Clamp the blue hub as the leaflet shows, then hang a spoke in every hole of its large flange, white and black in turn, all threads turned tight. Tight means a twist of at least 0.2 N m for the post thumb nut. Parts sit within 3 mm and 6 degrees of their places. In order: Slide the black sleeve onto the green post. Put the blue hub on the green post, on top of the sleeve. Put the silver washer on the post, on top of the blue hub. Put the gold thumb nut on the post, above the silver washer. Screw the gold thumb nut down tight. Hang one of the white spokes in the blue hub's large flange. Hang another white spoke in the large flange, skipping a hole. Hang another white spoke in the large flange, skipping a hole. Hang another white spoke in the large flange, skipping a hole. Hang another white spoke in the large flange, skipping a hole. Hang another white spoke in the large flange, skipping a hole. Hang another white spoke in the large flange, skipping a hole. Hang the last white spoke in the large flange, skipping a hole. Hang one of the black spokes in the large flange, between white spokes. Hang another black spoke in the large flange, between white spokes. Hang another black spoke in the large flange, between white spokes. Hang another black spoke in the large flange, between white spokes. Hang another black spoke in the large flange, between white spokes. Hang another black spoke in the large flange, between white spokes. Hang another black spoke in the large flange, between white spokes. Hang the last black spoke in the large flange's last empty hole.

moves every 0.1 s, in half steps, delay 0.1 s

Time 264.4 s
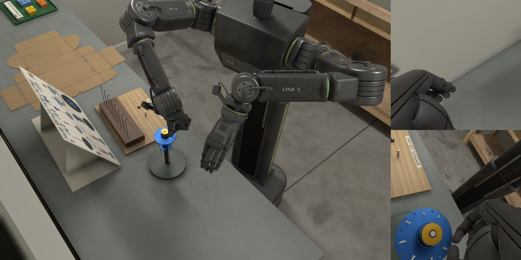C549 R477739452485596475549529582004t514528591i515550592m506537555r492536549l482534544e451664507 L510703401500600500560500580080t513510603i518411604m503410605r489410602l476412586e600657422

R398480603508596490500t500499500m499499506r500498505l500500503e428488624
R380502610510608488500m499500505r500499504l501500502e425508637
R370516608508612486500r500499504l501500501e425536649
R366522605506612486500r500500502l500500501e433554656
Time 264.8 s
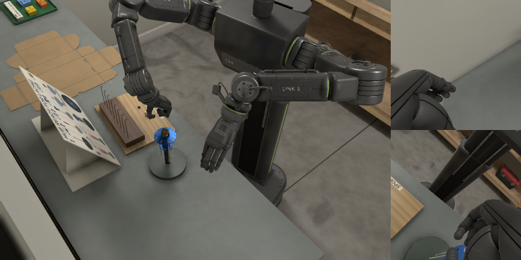C549 R458738469481598490588522542006t514526591i515553592m505536561r492534554l482533547e439663529 L509703401500600500560500580080t513510603i518411604m503410605r489410602l476412586e600657422

R366522603504610486500i500500499r500500502l500500501e444574664
R368524608502610486500l500500501e462584665
R376524618500608486500l500500501e484588674
R386522626498608486500l500500501e506584674
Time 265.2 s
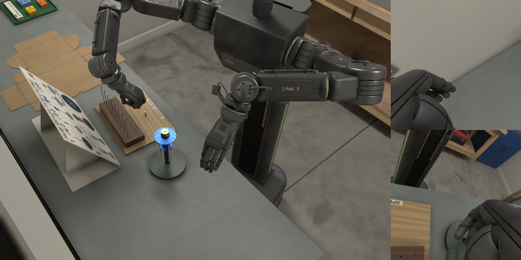C549 R436742487487599502597513480006t514526591i515553591m505537562r492534556l482533549e431677559 L509703401500600500560500580080t513510603i518411604m503410605r489410602l476412586e600657422

R401520629496600488500e526584669
R418518623494592492500e539582651
R438516610494580494500
R453514594496570496500
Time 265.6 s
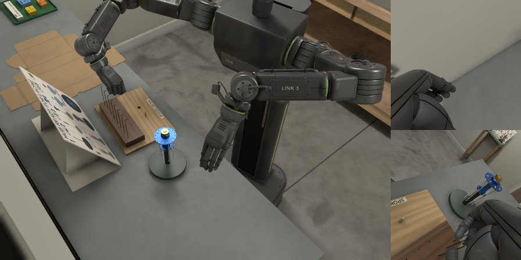C549 R421745508496600504572505431006t514526591i515553591m505537562r492534556l482533549e437691586 L509702402500600500560500580080t513510603i518411604m503410605r489410602l476412586e600657422

R463512583496562496500
R469512577496556498500
R474512571496550498500
R478510563496544498500
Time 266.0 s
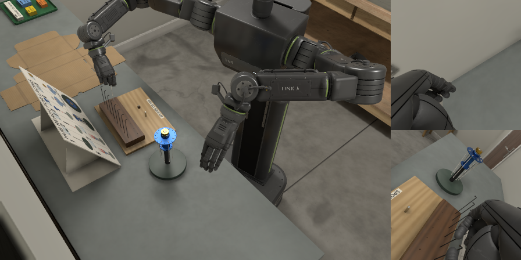C549 R415748522499600502545502410006t514526591i515553591m505537562r492534556l482533549e446699600 L509703401500600500560500580080t513510603i518411604m503410605r489410602l476412586e600657422

R487506542
R495502520498514500500
hold
hold
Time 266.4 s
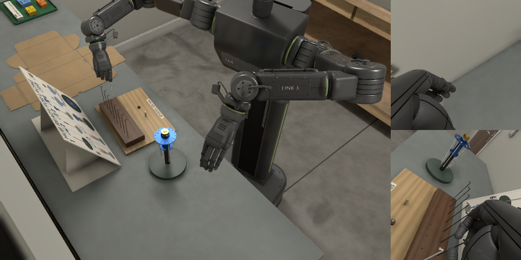C549 R413749527500600500533500406006t514526591i515553591m505537562r492534556l482533549e450702604 L509702402500600500560500580080t513510603i518411604m503410605r489410602l476412586e600657422

hold
hold
hold
hold
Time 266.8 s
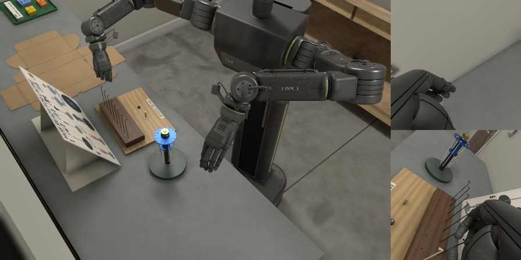C549 R413749527500600500533500406006t514526591i515553591m505537562r492534556l482533549e450702604 L509703402500600500560500580080t513510603i518411604m503410605r489410602l476412586e600657422

R504498498
hold
hold
hold
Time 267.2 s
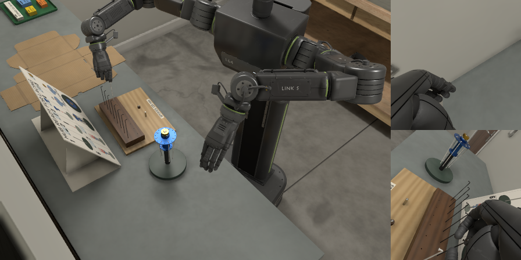C549 R413749527500600500533500406006t514526591i515553591m505537562r492534556l482533549e450702604 L509703401500600500560500580080t513510603i518411604m503410605r489410602l476412586e600657422

hold
hold
hold
R504508500
R504520500
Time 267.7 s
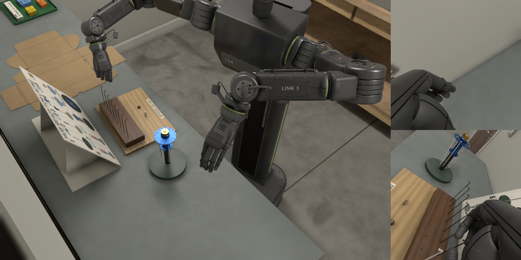C549 R413749527500600500533500406006t514526591i515553591m505537562r492534556l482533549e450702604 L509703402500600500560500580080t513510603i518411604m503410605r489410602l476412586e600657422

R504528500
R504528500
R504524500
R504518500
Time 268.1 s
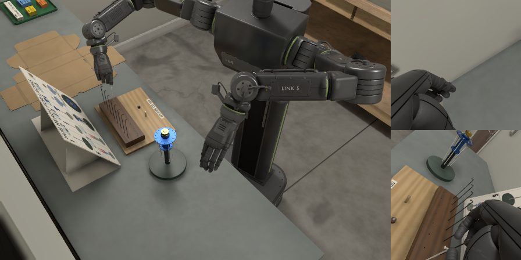C549 R413753527500600500533500406006t514526591i515553591m505537562r492534556l482533549e450702604 L509703402500600500560500580080t513510603i518411604m503410605r489410602l476412586e600657422

hold
R502504502
hold
hold
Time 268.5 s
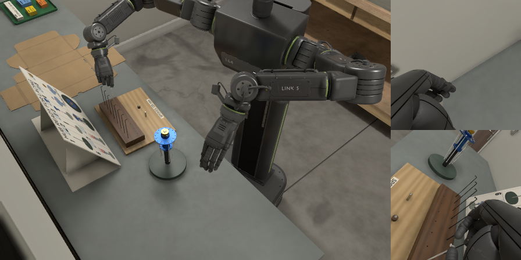C549 R413755527500600500533500406006t514526591i515553591m505537562r492534556l482533549e450702604 L509703402500600500560500580080t513510603i518411604m503410605r489410602l476412586e600657422

hold
Rt500505499i500495500l501499501
hold
Rt500504500
Ri501495500
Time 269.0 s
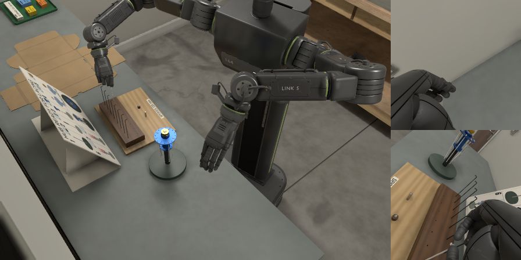C549 R413755527500600500533500406000t514530590i515549592m505537562r492534556l482533550e450702604 L509703402500600500560500580080t513510603i518411604m503410605r489410602l476412586e600657422

Rt500502500i500495500
Rt500503500i500495500
Rt500504500i500496500
R504498500t500504500
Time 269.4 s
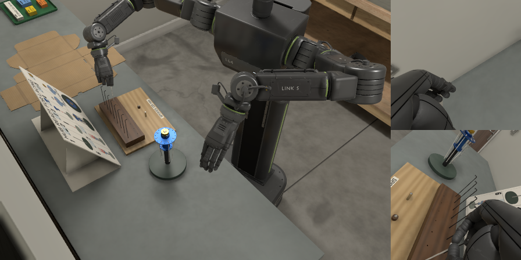C549 R413755527500600500533500406000t514532591i516545592m505537562r492534556l482533550e450702604 L509703402500600500560500580080t513510603i518411604m503410605r489410602l476412586e600657422

Rt501501499i501498499
Rt501503497i501495496m500500499r500500498l500500499
R502494500m500500498l500500498
R500486500t501505497i501494496m500500497r500500497
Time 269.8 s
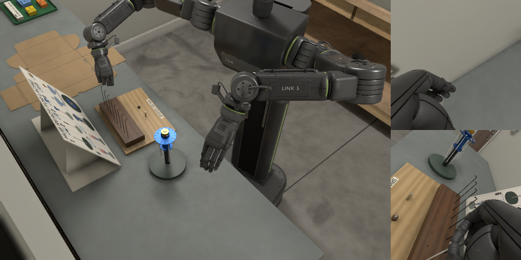C549 R413755527500600500533500406000t515533591i516544592m505537561r492534555l482533550e450702604 L509703402500600500560500580080t513510603i518411604m503410605r489410602l476412586e600657422

R500476500l501500498
R502470500t500507497i501493497m500500497r500500498l501500498
R504472500t500504498i501496498r500500498
Rm500500497r500500498l500500498
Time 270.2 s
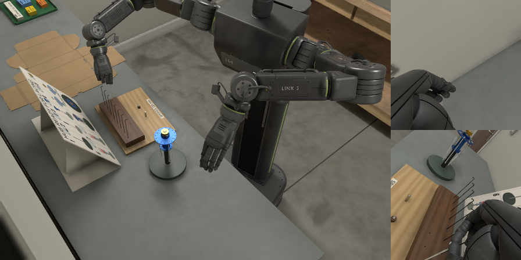C549 R413752527500600500533500406000t515533591i516543592m505537558r492534553l483533547e450701604 L509703402500600500560500580080t513510603i518411604m503410605r489410602l476412586e600657422

Ri501496497r500500498
R502496500r500501498l500501499
hold
hold
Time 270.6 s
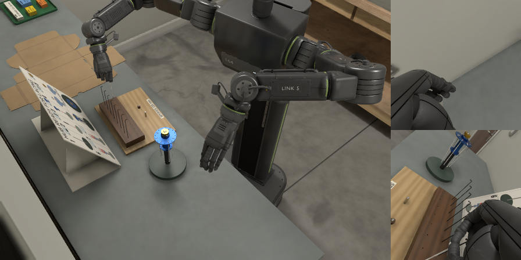C549 R413750527500600500533500406000t515533591i516543592m505537556r492534550l482534545e450701604 L509703402500600500560500580080t513510603i518411604m503410605r489410602l476412586e600657422

hold
Rr500501499l500501499e494478498
Re494470498
Re492464498
Re494468498
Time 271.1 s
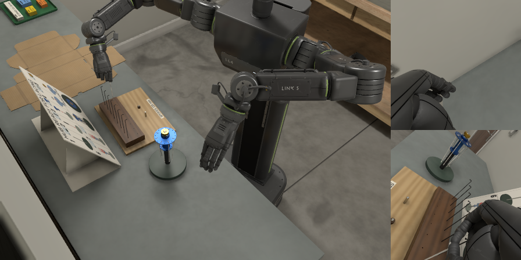C549 R413750527500600500533500406000t515533591i516543592m505537556r492535549l482534544e450697604 L509702402500600500560500580080t513510603i518411604m503410605r489410602l476412586e600657422

Re494468496 Le498498502
Re494468494 Le500498502
Re496470492
Re496472492
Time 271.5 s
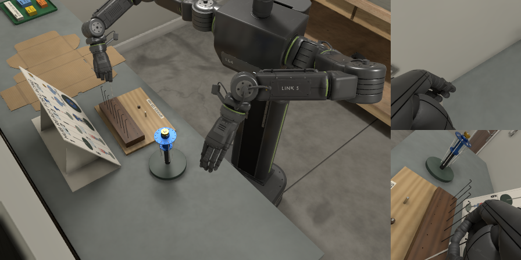C549 R413750527500600500533500406000t515533591i516543592m505537556r492535549l482535544e449692603 L509702402500600500560500580080t513510603i518411604m503410605r489410602l476412586e600657422

Re496472492
Re496470492
Re494470490
Re494466488
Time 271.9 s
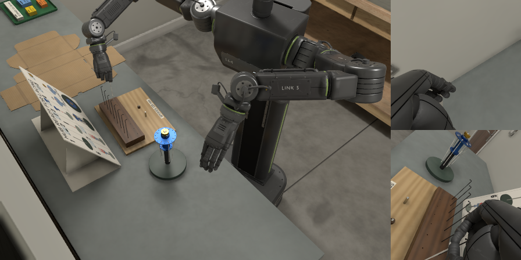C549 R413750526500600500533500406000t515533591i516543592m505537556r492535549l482535544e448687602 L509703402500600500560500580080t513510603i518411604m503410605r489410602l476412586e600657422

Re494466488
Re494464486
Re495462484
Re495458482
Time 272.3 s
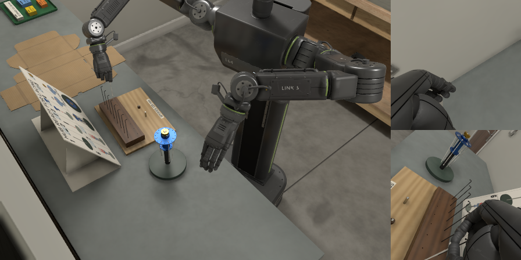C549 R413750527500600500533500406000t514533591i516543592m505537556r492535549l482535544e448682601 L509702402500600500560500580080t513510603i518411604m503410605r489410602l476412586e600657422

R504486500
R504468500e502464490
R502446500
R504428500
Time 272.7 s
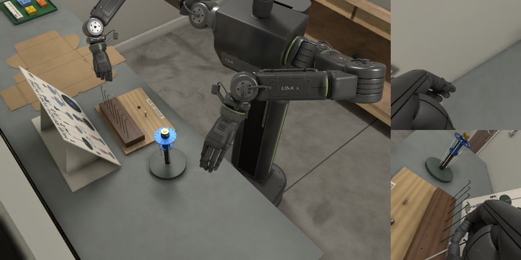C549 R413749526500600500533500406000t514533591i516543592m505537556r492535549l482535544e448676599 L509703401500600500560500580080t513510603i518411604m503410605r489410602l476412586e600657422

R504406498
R504386496
R511382476500492500500t501506497i501495497m500501499e506476496
R522390449500482500500m500501498r499501499l500500499e485496479
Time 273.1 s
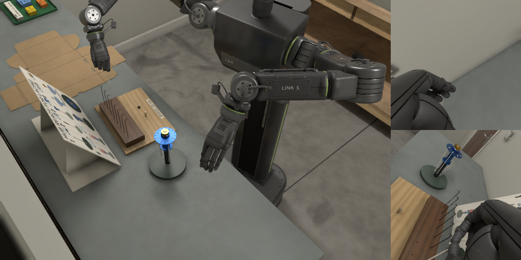C549 R413732526500600500533500406000t514533591i516543592m505537555r492535549l482535544e451668600 L509702402500600500560500580080t513510603i518411604m503410605r489410602l476412586e600657422

R537414415500472500500t501507496i501494496e459520459
R550440396500466500500t501508496i501493496r500501499e446526440
R558460386500462500500t501509495i501492495m500500499r500500499e449500422
R566470384498462498500e461464407
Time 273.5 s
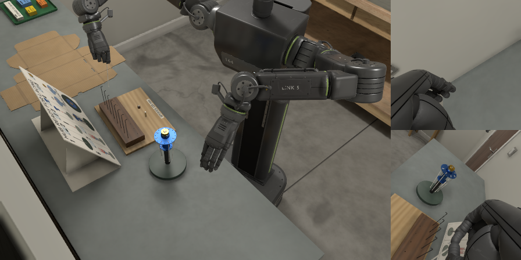C549 R419718512499600501548501412000t514534591i516543592m505538554r491536548l482535543e444670591 L509703401500600500560500580080t513510603i518411604m503410605r489410602l476412586e600657422

R578474385498462498500e474442397
R588476385496462498500e478448395
R596478389496462498500e480462397
R600480395496462498500e481476399
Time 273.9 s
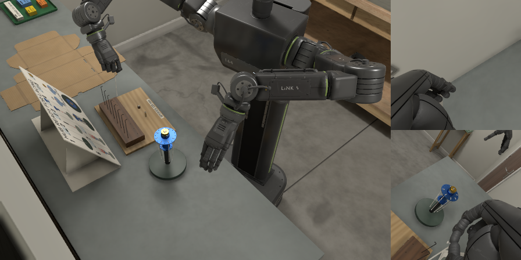C549 R431713493500600502566501425000t514534591i518543592m505538553r491536547l482535543e440660574 L509702402500600500560500580080t513510603i518411604m503410605r489410602l476412586e600657422

R603482404498462500500e483486403
R607480410498462500500e487492404
R613478418498462498500e491496404
R619478424496462498500e499494404
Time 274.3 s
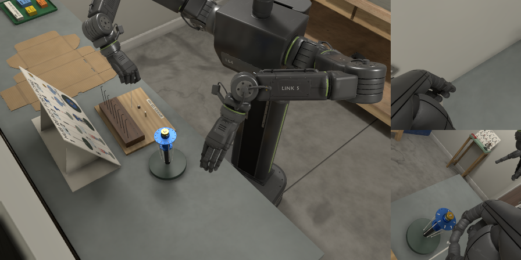C549 R448710476499600502581502442000t514534591i518543592m505538553r491536547l482535543e438658557 L509703401500600500560500580080t513510603i518411604m503410605r489410602l476412586e600657422

R624478430496460498500e503496402
R626480436498460498500t502509494i500491494e512492398
R620490438498460498500e514500396
R606506440498464498500e514512394
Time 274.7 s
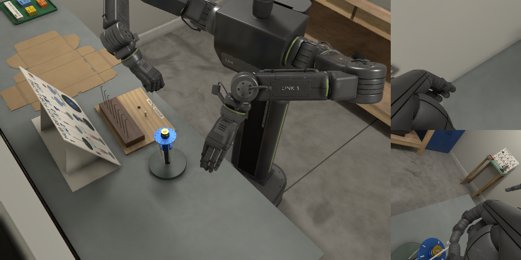C549 R468706464499600501592501462000t514534591i517543592m505538553r491536547l482535543e440656541 L509702401500600500560500580080t513510603i518411604m503410605r489410602l476412586e600657422

R578526451498472498500e509522414
R543540471
R516538491
hold
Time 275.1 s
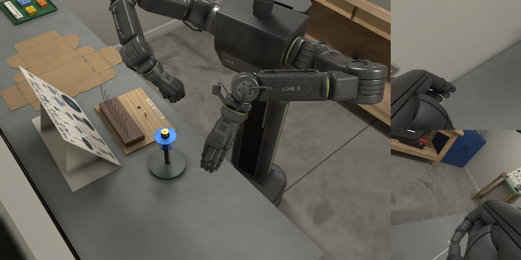C549 R480710456500600501597500476000t514534590i516543592m505538553r491536547l482535543e441659530 L510703401500600500560500580080t513510603i518411604m503410605r489410602l476412586e600657422

Rt503507496i501494496l500501499
Rt503505498i501496498
R502500502m500500501l500500501
Rt501504498i501495497r500500501
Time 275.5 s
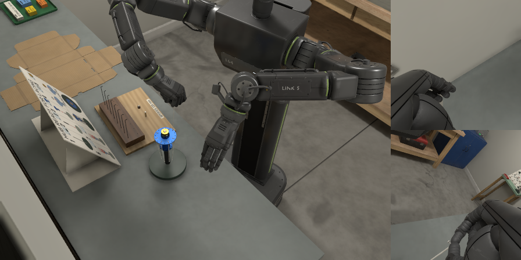C549 R480712456500600500597500476000t515534591i516543592m505538553r491536547l482535542e440660530 L509702402500600500560500580080t513510603i518411604m503410605r489410602l476412586e600657422

Rt500504498
Rm500500501
hold
hold
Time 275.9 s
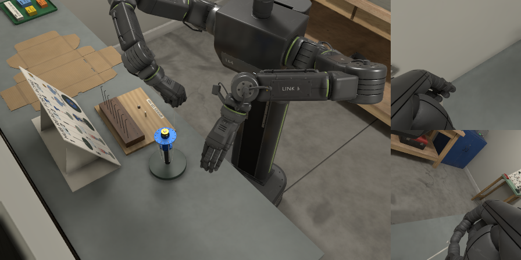C549 R480712456500600500597500476000t515534591i517543592m505538554r491536548l481535544e440660530 L509703401500600500560500580080t513510603i518411604m503410605r489410602l476412586e600657422

R500500504
hold
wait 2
R502506504
R504514504
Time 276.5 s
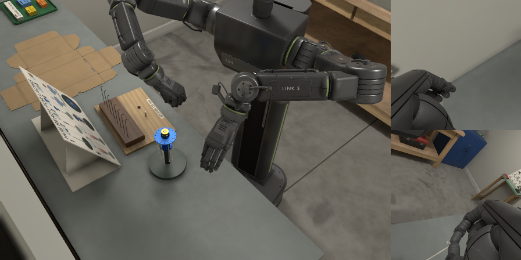C549 R480713456500600500597500476000t515534591i517543592m505538554r491536548l481535544e440660531 L509703401500600500560500580080t513510603i518411604m503410605r489410602l476412586e600657422

R504518504
R502518504
R502514502
R500512502
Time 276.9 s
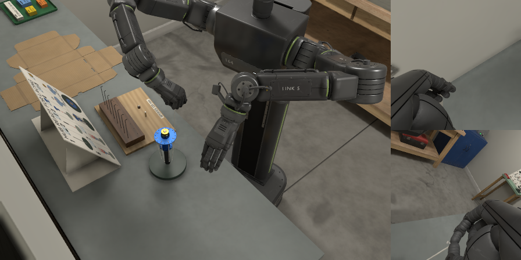C549 R480716457500600500597500476000t515534591i517543592m505538554r491536548l481535544e440661530 L509703401500600500560500580080t513510603i518411604m503410605r489410602l476412586e600657422

R502510502
R500510502
hold
hold
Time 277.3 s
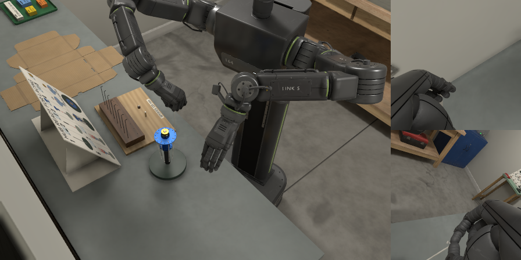C549 R480717456500600500597500476000t515534591i517543592m505538554r491536548l481535544e439662530 L509703401500600500560500580080t513510603i518411604m503410605r489410602l476412586e600657422

hold
hold
hold
hold
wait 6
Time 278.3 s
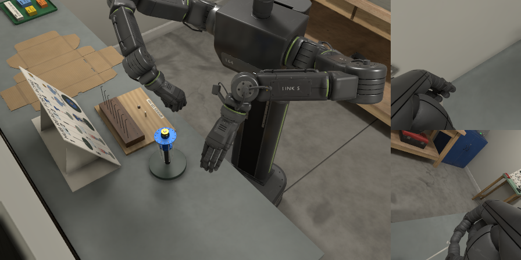C549 R480718456500600500597500476000t515534591i517543592m505538554r491536548l481535544e439662530 L509703401500600500560500580080t513510603i518411604m503410605r489410602l476412586e600657422

hold
hold
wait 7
R502508502
R502518502
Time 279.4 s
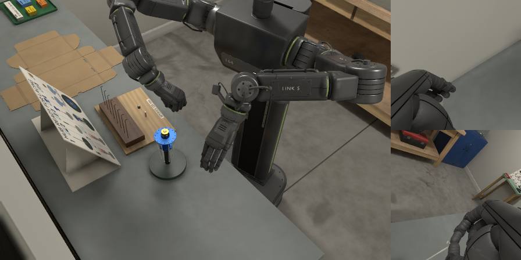C549 R480718456500600500597500476000t515534591i517543592m505538554r491536548l481535544e439662530 L509703401500600500560500580080t513510603i518411604m503410605r489410602l476412586e600657422

R502526502
R500526502
R500520502
hold
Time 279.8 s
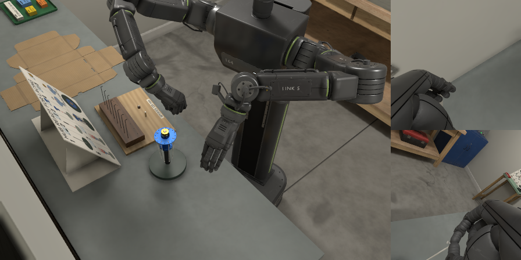C549 R480722456500600500597500476000t515534591i517543592m505538554r491536548l481535544e439664529 L509703401500600500560500580080t513510603i518411604m503410605r489410602l476412586e600657422

hold
hold
hold
hold
R498498504 B500500502
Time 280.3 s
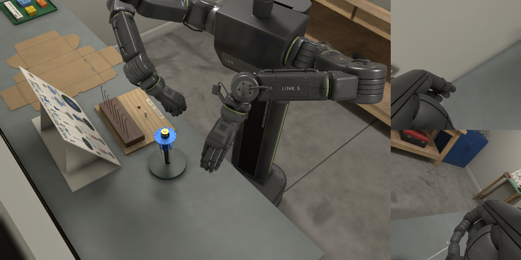C549 R480723456500600500597500476000t515534591i517543592m505538554r491536548l481535544e439664529 L509703401500600500560500580080t513510603i518411604m503410605r489410602l476412586e600657422

R496498508500502500500 B500500505
R492498512500504500500 B500500507
R490498514 B500500509
R485500518500506500500 B500500512
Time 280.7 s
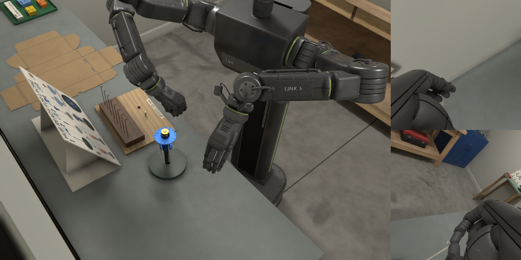C549 R480722456500600500597500477000t515534591i517543592m505538554r491536548l481535544e438664529 L512703400500600500558500581080t513510603i518411604m503410605r489410602l476412586e602657423

R483500521500506500500 B500500514
R481500523500508500500 B500500515
R479498525500508500500 B500500517
R477498527500510500500 B500500519
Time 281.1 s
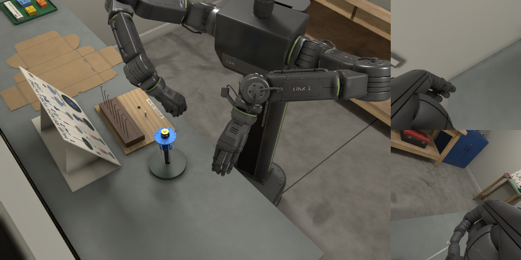C549 R481723456500600500597500477000t515534591i517543592m505538554r491536548l481535544e437664528 L517703399500600500555500584080t513510603i518411604m503410605r489410602l476412586e606657424

R475498531502510500500 B500500520
R473498533502510500500 B500500521
R471500535500510502500 B500500523
R469498535500512502500 B500500524
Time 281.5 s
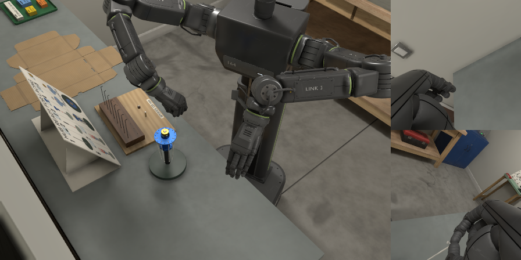C549 R481723456501600500597500477000t514534591i517543592m505538554r491536548l481535544e436665528 L526703396500600500550500587080t513510603i518411604m503410605r489410602l476412586e612657427

R469500535500512500500 B500500524
R469498535500512500500t501505497i501494496 B500500523
R469498535500512500500t501506497m500500499r500500499 B500500523
R469500535502512500500l501500499 B500500523
